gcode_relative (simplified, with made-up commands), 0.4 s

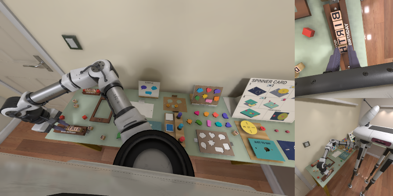R 376 504 50, 0 -15 -99, -100 -2 0, 20. Base. Head 7 54. Camera 242 9 603, 58 7 -81, 12 -99 0

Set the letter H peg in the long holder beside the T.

G91 G1 X-0.6 Y-0.3 Z-13.4 A0.0 B0.0 C0.0 S0.0
